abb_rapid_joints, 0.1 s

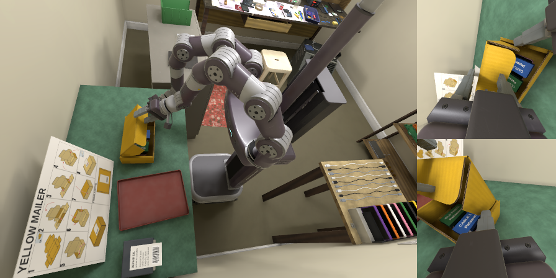R joints 12 65 34 85 -42 -76 -6, 541 -146 90, 82 48 -30, 52 -85 5, 0. L joints -39 42 22 97 51 -38 -105, 529 -58 193, 78 -2 -63, -63 -4 -78, 53. Torso joints 781. Base. Camera 439 466 946, -24 -46 -85, -97 12 21
T_ROB_R: MoveAbsJ [12.2,65.4,34.5,85.1,-41.6,-76.2,-6.4], vmax, fine, tool0;
T_ROB_R: g_MoveTo 0.0;
T_ROB_L: MoveAbsJ [-39.1,42.3,22.5,96.9,50.6,-37.9,-104.9], vmax, fine, tool0;
T_ROB_L: g_MoveTo 53.5;
Set_torso [781.4];
Set_base [0.0,0.0,0.0];

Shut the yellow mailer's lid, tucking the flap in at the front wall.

T_ROB_R: MoveAbsJ [11.7,66.0,34.2,84.8,-41.0,-73.6,-6.0], vmax, fine, tool0;
T_ROB_R: g_MoveTo 0.3;
T_ROB_L: MoveAbsJ [-38.3,44.2,21.6,95.9,51.0,-35.0,-108.8], vmax, fine, tool0;
T_ROB_L: g_MoveTo 62.4;
Set_torso [780.0];
Set_base [-0.1,0.1,0.0];
